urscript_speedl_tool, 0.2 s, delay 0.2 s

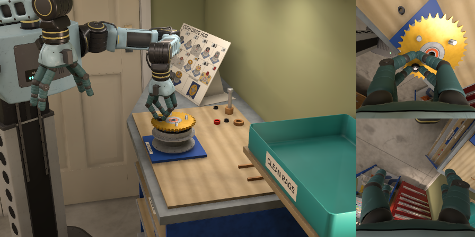R -277 413 1046, 0 100 0, 72 0 69, 112, tips 19 -66 131, 19 66 131, -19 66 131, -19 -66 131. L -52 645 1464, 2 100 6, 90 1 -44, 0, tips 19 6 129, 19 -6 128, -19 -14 131, -19 14 130. Base. Camera 785, 0 41 91, 100 0 0

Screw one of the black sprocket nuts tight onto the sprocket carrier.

speedl(in_tool([0.000, 0.000, 0.000, 0.00, 0.00, 0.00]), a=5) # right
rq_move(0) # right
set_thumb([0.000, 0.000, 0.000]) # right
set_index([0.000, 0.000, 0.000]) # right
set_middle([0.000, 0.000, 0.000]) # right
set_ring([0.000, 0.000, 0.000]) # right
speedl(in_tool([-0.006, 0.042, 0.000, -0.17, -0.01, 2.15]), a=5) # left
rq_move(251) # left
set_thumb([0.000, 0.005, 0.000]) # left
set_index([0.000, 0.000, 0.000]) # left
set_middle([0.000, 0.000, 0.000]) # left
set_ring([0.000, 0.000, 0.000]) # left
set_base([0.000, 0.000, 0.00])
